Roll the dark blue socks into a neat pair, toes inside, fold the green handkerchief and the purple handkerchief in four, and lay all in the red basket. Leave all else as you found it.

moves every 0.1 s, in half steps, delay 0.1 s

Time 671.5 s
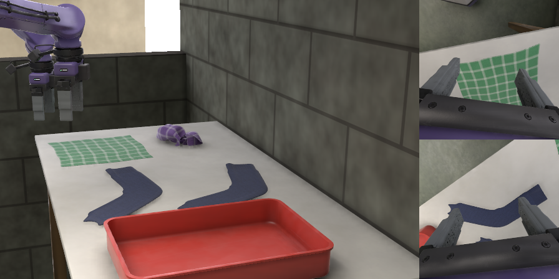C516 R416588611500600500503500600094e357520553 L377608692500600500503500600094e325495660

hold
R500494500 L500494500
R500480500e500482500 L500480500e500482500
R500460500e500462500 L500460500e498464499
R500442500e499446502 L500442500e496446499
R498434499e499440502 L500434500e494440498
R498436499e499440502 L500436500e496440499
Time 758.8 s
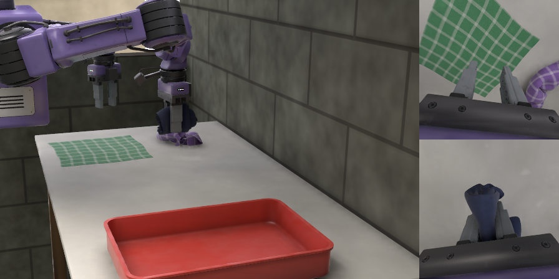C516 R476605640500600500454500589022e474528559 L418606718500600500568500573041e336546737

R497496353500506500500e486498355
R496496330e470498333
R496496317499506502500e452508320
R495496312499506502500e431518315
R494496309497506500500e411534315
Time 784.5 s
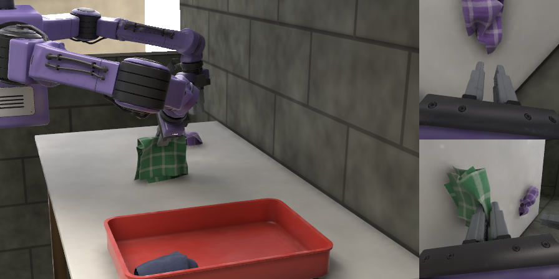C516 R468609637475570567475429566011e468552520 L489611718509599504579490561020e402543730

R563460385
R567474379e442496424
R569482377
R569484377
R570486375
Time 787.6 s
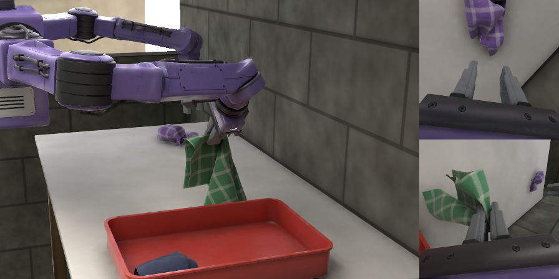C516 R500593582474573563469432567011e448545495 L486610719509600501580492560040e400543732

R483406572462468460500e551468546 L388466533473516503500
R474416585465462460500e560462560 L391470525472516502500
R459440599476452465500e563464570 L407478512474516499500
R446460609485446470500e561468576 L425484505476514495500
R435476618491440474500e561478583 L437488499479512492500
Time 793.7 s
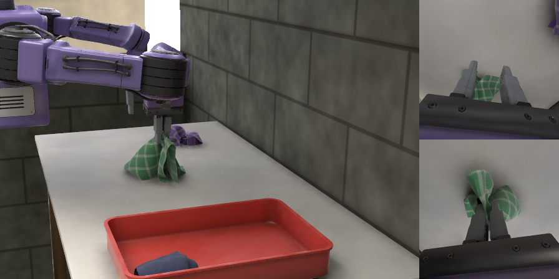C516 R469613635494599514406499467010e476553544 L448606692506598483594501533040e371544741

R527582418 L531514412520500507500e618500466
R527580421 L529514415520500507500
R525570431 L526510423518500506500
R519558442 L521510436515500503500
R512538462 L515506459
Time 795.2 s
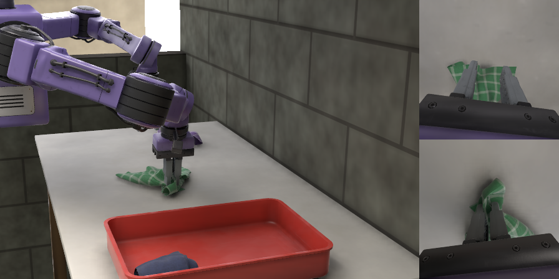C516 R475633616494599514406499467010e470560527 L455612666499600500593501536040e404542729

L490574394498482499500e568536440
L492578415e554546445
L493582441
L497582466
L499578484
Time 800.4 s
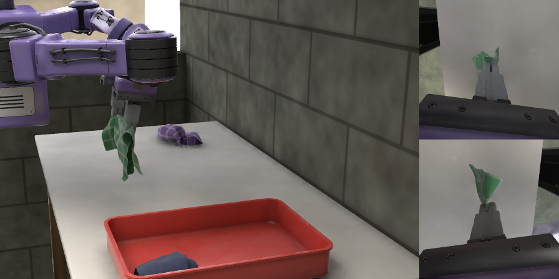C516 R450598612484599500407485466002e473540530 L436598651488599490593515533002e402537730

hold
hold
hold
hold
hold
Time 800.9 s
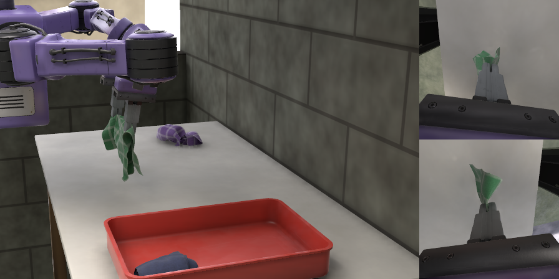C516 R450599612484599500407485466002e473540530 L436598651488599490593515533002e402537730

hold
hold
hold
hold
hold
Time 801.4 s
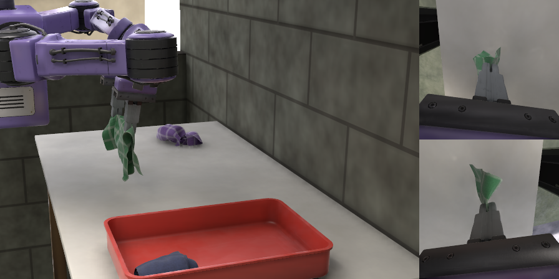C516 R450599612484599500407485466002e473540530 L436598651488599490593515533002e402537730

hold
L500500500500500500524
hold
L499500502
R501500498
hold
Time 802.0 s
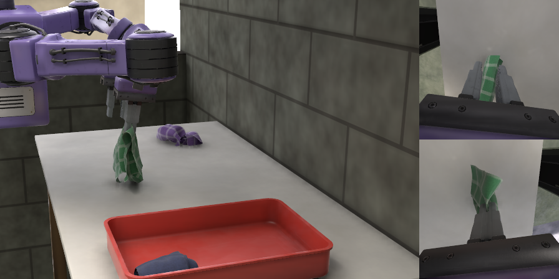C516 R450599612484599500407485466002e473540530 L436598651488599490593515533026e402537730

L499500502
R500500497 L500500503
R502490504 L498490513
R508476513 L496476529
R515454528 L495460555
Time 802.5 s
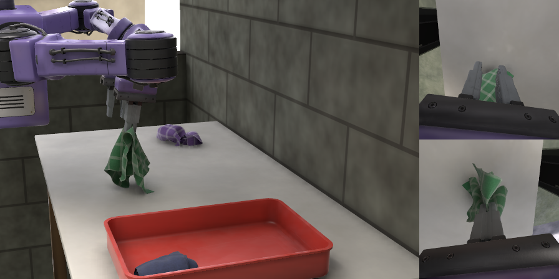C516 R450598612484599500407485466002e472540529 L436598652488599490593515533026e402537730

R519434538 L492450583e422488540
R520422551505500496500 L493454606495498494500e391504550
R521420560511502491500 L497468621486498482500
R518424567517502487500e504468535 L501486626479498475500
R516428570519502484500e504474535 L503502630475498470500
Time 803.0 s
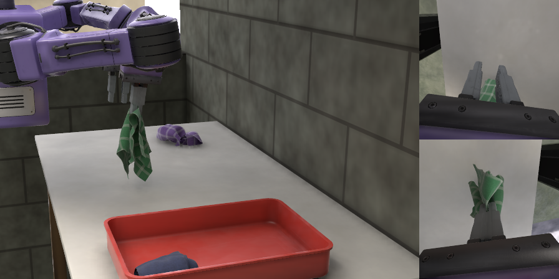C516 R454587619486599502407487466002e474533535 L435590667491599488594513533026e386536738

R515436579518502486500e505476548 L504514631474496471500
R515444589517502487500e506478563 L506524630473496473500
R514458604e505478585 L506532625470498476500
R514470618e503484606 L509540622467498481500
R513482625e498488619 L508544616466500483500
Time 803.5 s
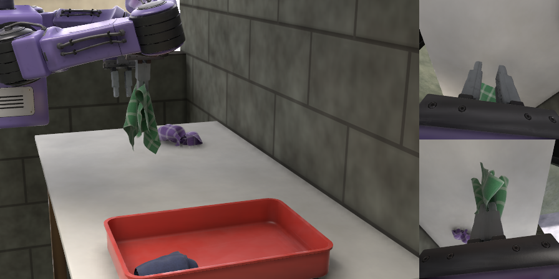C516 R457575634494599512406499466002e474528545 L436593691509595470594502534026e354543741

R513490630e493494620 L508546612466500486500
R512494614e487496607 L507542596469500488500
R508498592e487502587 L506534578477500491500
R506498561 L504522552485500494500
hold
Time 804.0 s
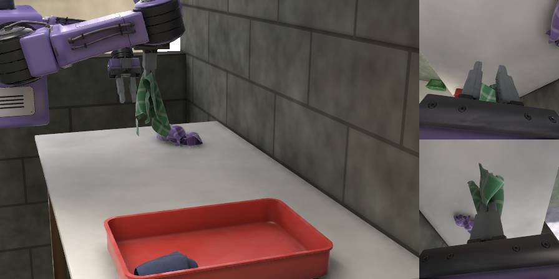C516 R459572657495599513406499466002e473526567 L437601711517585450594501533026e344545739

L500504510497500498500
R500500503
hold
hold
hold
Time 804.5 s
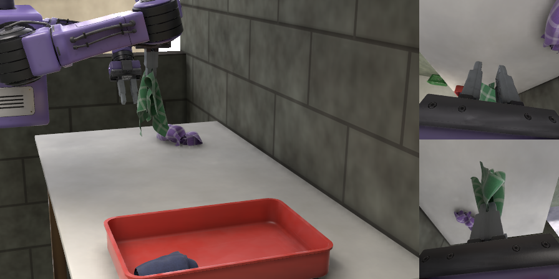C516 R459572661495599514406500467002e472527571 L437602715519583447594500533026e344545739

hold
L501500498
hold
hold
hold
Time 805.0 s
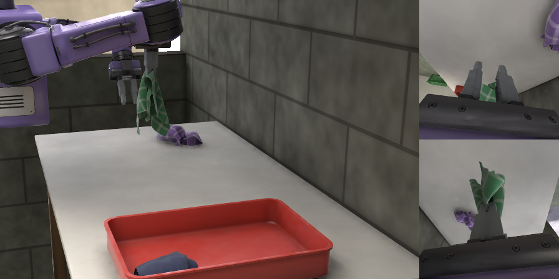C516 R459572661495599514406500466002e472527571 L437602715519583447594500533026e344545739

hold
hold
hold
hold
hold
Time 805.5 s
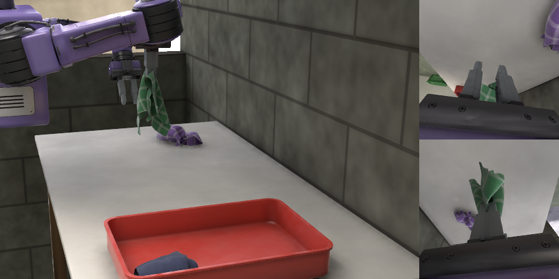C516 R459572661495599514406500466002e472527571 L437602715519583447594500533026e344545739

hold
hold
hold
hold
hold
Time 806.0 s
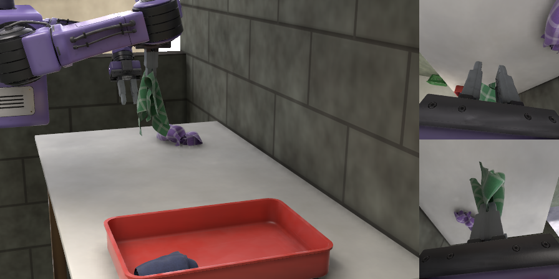C516 R459572661495599514406500467002e472527571 L437602715519583447594500533026e344545739

hold
hold
hold
hold
hold
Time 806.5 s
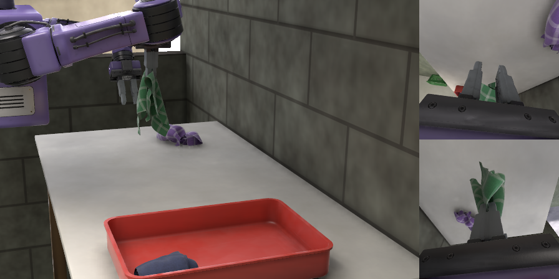C516 R459572661495599514406500467002e472527571 L437602715519583447594500533026e344545739

hold
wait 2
R502528494 L504502491508500503500
R504558488 L508504479515500506500
R509594474e517554470 L516508460526500509500
R515612459503500500500e520566455 L524510443530498509500
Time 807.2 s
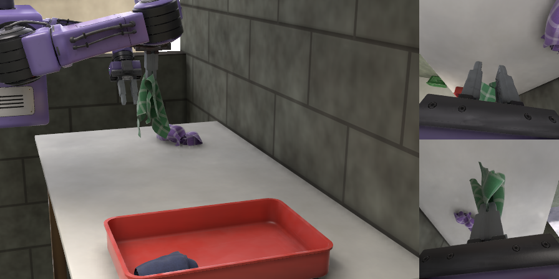C516 R459575661495599514406500466002e473528570 L438603714518584449594500533026e345545740

R520616441e520570438 L529510432532498511500
R524608429e517568428 L531510429530500509500
R525600420500500500500e512562418 L532508427529500511500
R526594415e506558416 L535508424527500510500
R527592414e501554417 L536510422527500510500
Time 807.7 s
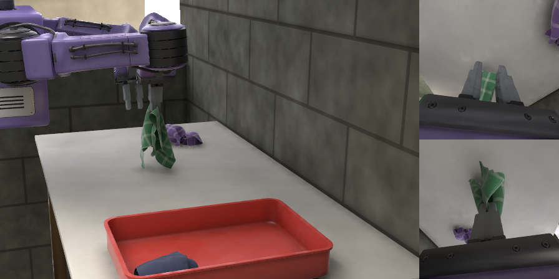C516 R463596651495599515406500467002e476541559 L443605702512594467594500534026e355545741

R527592414e496550413 L535510420526500509500
R529588415e491548417 L536510412523500506500
R528584417e487544419 L537510404518500506500
R528582419e483542424 L537512396516500504500
R527582421e481536427 L540514393516500504500
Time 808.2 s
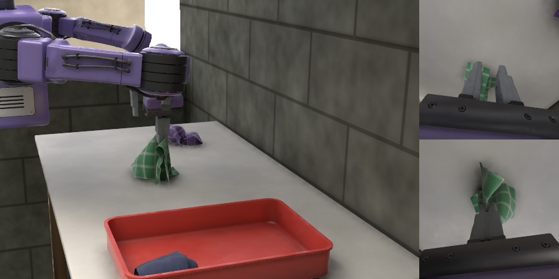C516 R469613635495599515406500466002e476550543 L450607687506598482594500534026e376544741

R527580421e477536429 L539514390516500504500
R526580423e475534433 L537512394515500503500
R523570430 L532510405512500504500
R518556444 L526508423510500503500
R511536464 L516506450
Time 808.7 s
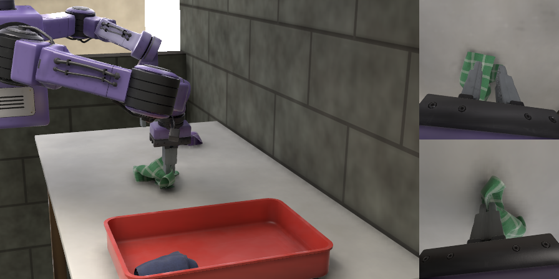C516 R474629620495599514406500466002e472557530 L457609666503600493594500534026e400542732

hold
hold
hold
hold
hold
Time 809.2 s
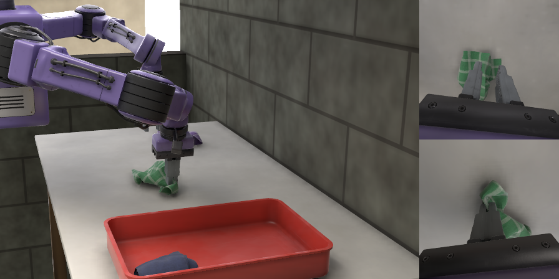C516 R475633615495599514406500466002e470559526 L460610660502600496594500534026e407541727

hold
L503502500
L517518493502496497500
L538538485505494493500
Re500500500 L563564474508488489500e551530456
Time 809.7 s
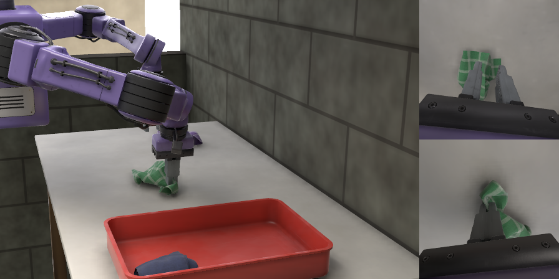C516 R475633615495599514406500466002e470559526 L460610660502600496594499534026e407541727

L579580468510486485500e562540441
L577588469510486485500e558548440
L563588474508488489500e546550447
L540584485
L521580491
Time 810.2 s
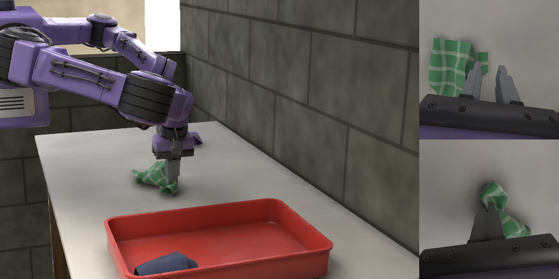C516 R476633615495599514406500466002e470559526 L473624655509600502591491541026e417548717

L510566497
L504548498
R502500501 L506532502
L511520505
R506500502 L526510509e503514492
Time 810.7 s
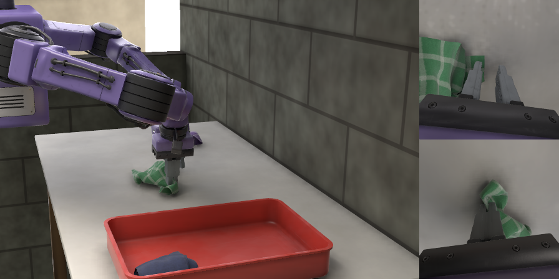C516 R475633615495599514406500466002e470559526 L476636654511599503590489543026e420554713

R508500503 L541504515
R512500504 L552500517
R514500505 L558500519
R515498506 L559500520
R517498507 L559500520e514510478
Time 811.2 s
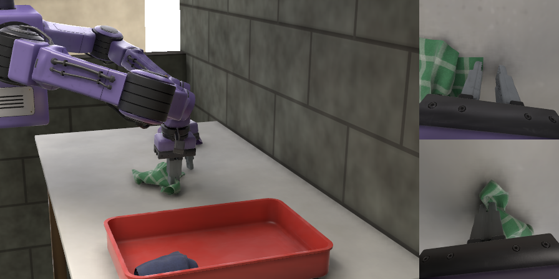C516 R477633616495599514406500466002e470559527 L483638657511599503590489543026e421556711

R521498508 L558500522e511514478
R526500509 L556502521
R530500509 L559500520
R533500512e504506515 L559500520501500498500
R538500512 L559500520
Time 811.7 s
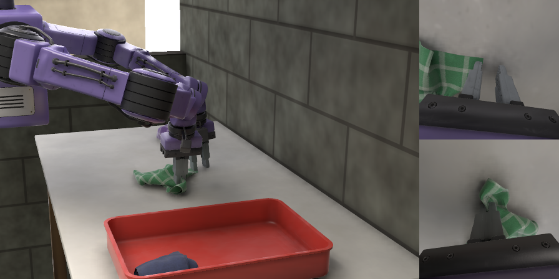C516 R481633617495599514406500466002e471559529 L494638660510599503590489543026e424558706

R541500515 L559500520
R543500516 L559500520
R543500516 L556498521
R535500513 L541484515
R526500509 L525464510e506492492
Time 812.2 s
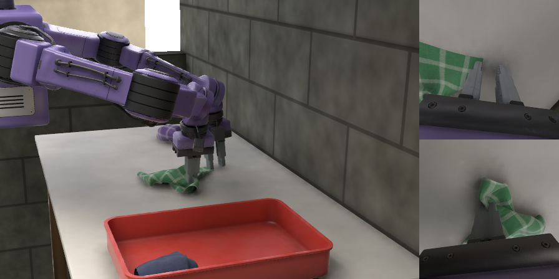C516 R489633620495599514406500466002e472559533 L505638664511599504590489543026e428559699

L503442502
L481428499
L451422499498504503500
L423422501495506507500e464456578
L394428503493510510500e449458592
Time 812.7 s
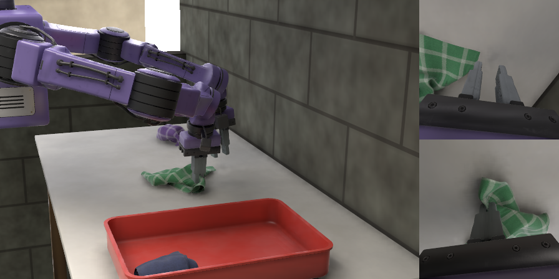C516 R492633621495599514406500466002e473559535 L506628665511599504590488542026e427554701

L376432505492510511500e440458595
L368436506492512511500e432462591
R500498500e498504499 L370440506491512513500e432464581
L389450504492510511500e442470564
L414462503493508510500e455478546
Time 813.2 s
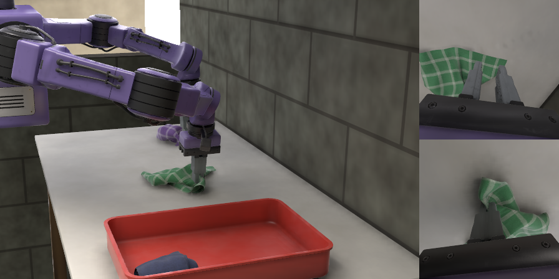C516 R492633621495599514406500466002e473559535 L484615666506600498593495536026e416547718

L446476500
hold
hold
hold
hold
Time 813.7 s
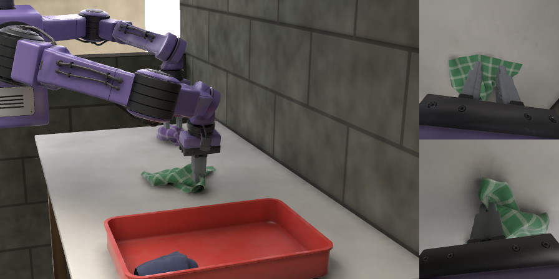C516 R492633621495599514406500467002e472560535 L473610666502600495594500533026e410544724

hold
L498520482502490501508
L498540462504480501500
L497568439508468503500e543524457
L498588427509462504500
L498596434508468503500
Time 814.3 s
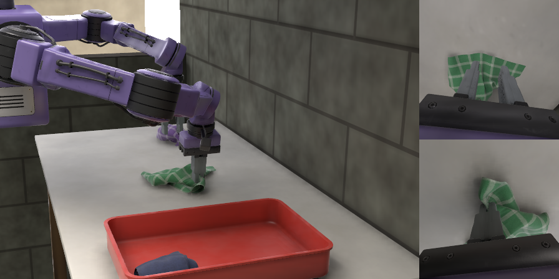C516 R492633621495599514406500466002e472560535 L473614662501600497591500541034e413545721

L499598450504478501500
L498592472e518546471
L498586486e510548480
L498568496e504540488
L498550499500500500500e501528491
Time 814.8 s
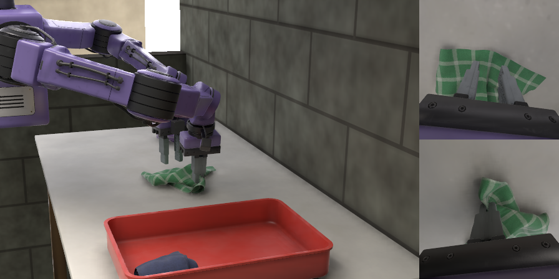C516 R492633621495599514406500466002e472560535 L473631653500600500584500554034e420553713

L500528500
hold
hold
hold
L500504500
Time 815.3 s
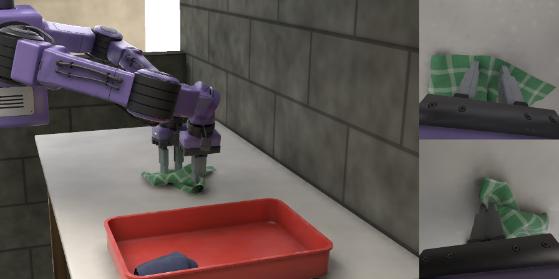C516 R492633621495599514406500466002e472560535 L473638653500600500584500554034e420556712

hold
L500504500500500500493
hold
L500504500500500500493
hold
L499504502500500500493
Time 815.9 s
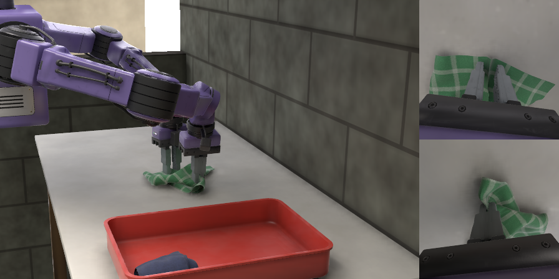C516 R492633621495599514406500466002e472560535 L473638652500600500584500554021e420556712

hold
L499504502500500500495
hold
L499504502500500500497
hold
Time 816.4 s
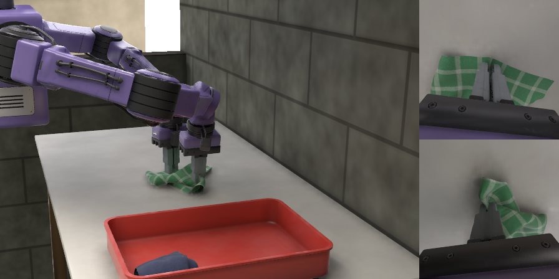C516 R492633621495599514406500466002e472560535 L473638652500600500584500554002e420556712

L500504503500500500497
hold
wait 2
R497480498498496499500 L494478501498500499500
R493456495497490498500 L490448500497500498500
R489424492494482498500 L483406500492502497500e480454535
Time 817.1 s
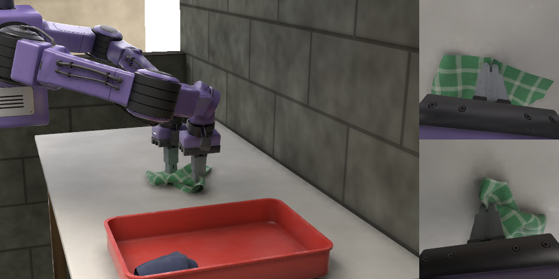C516 R492632621495599514406500466002e472560535 L473638653500600500584500554002e420556712

R481402489492476497500 L475376497491502496500e472442542
R466392486490472497500 L461364496491504496500e466436547
R451392482490474497500e502462494 L446364496490506497500e459434547
R422406478489486502500e499450484 L426384496492510504500e456444545
R396418477490502507500e498448482 L406406497493516510500
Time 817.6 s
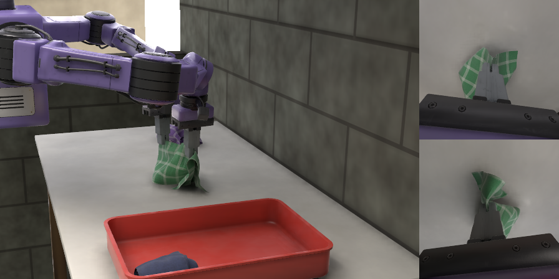C516 R487614619496600508412500452002e473551532 L466615652504600494585500552002e415545720

R371436474489514512500e496446482 L390432495497520515500e467476526
R357450473490520515500e497454488 L380448495496524516500e458468531
R353460476488520516500e495460494 L377458496497524518500e461474531
R358466475490520515500e497464500 L382464497496522516500
R380470478491516513500e499474502 L399470497497518515500
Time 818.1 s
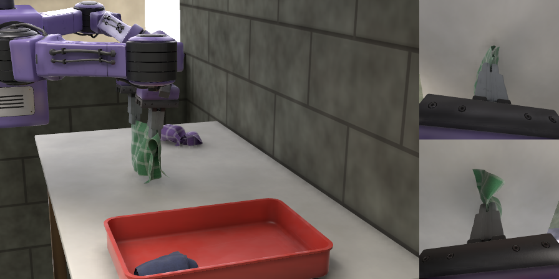C516 R462602614490599503409492459002e473542529 L446602651494599491591509540002e407538727

R408478484493514510500e499478504 L422476498498514513500
R444486489 L452486498
R472494495
L491498499
hold
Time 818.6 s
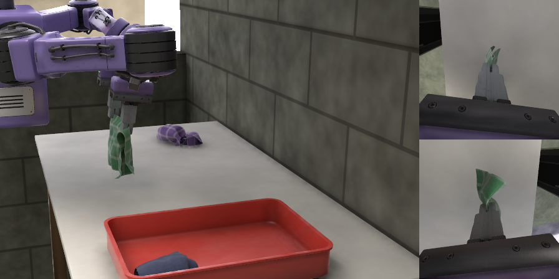C516 R448599611485599500407486466002e472538529 L434599650487599490593515533002e402536730

hold
hold
hold
hold
hold
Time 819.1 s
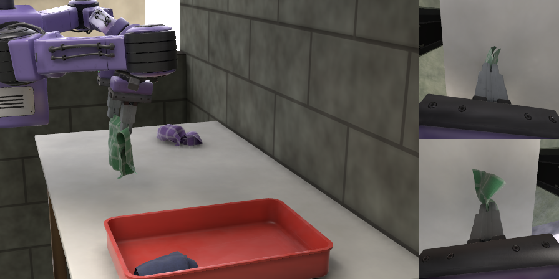C516 R448599611485599500407486467002e472538529 L434599651487599490593515533002e402536730

hold
hold
hold
hold
hold
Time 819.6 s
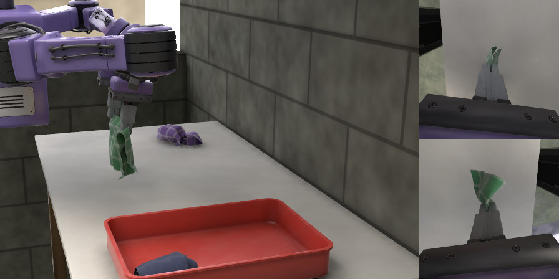C516 R448599611485599500407486467002e472538529 L434599651487599490593515533002e402536730

hold
hold
hold
hold
hold
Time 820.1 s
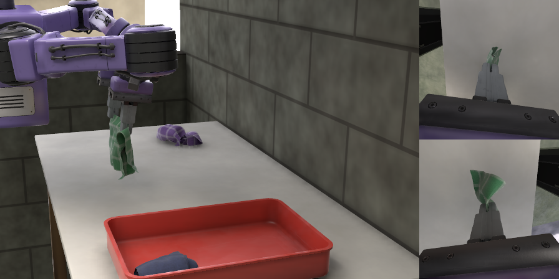C516 R448599611485599500407486467002e472538529 L434599651487599490593515533002e402536730

hold
hold
hold
hold
hold
